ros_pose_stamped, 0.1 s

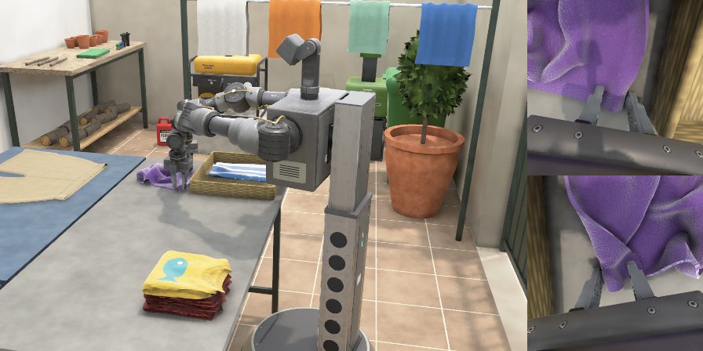R 697 -217 18, 0 3 -100, 81 59 2, 38. L 614 -34 15, 3 -7 -100, -100 -8 -2, 35. Base. Camera -582 1795 923, 38 -85 -37, -91 -41 1
right_pose: {position: {x: 0.6975, y: -0.2173, z: 0.0181}, orientation: {x: -0.453, y: -0.891, z: -0.015, w: 0.008}}
right_gripper: {position: 0.0378}
left_pose: {position: {x: 0.6139, y: -0.0344, z: 0.0153}, orientation: {x: 0.734, y: -0.679, z: 0.032, w: 0.015}}
left_gripper: {position: 0.0346}
base: {forward: 0.0000, left: 0.0000, turn_left: 0.000}

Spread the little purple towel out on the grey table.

right_pose: {position: {x: 0.6968, y: -0.2184, z: 0.0159}, orientation: {x: -0.453, y: -0.891, z: -0.013, w: 0.012}}
right_gripper: {position: 0.0278}
left_pose: {position: {x: 0.6130, y: -0.0344, z: 0.0122}, orientation: {x: 0.734, y: -0.679, z: 0.028, w: 0.019}}
left_gripper: {position: 0.0246}
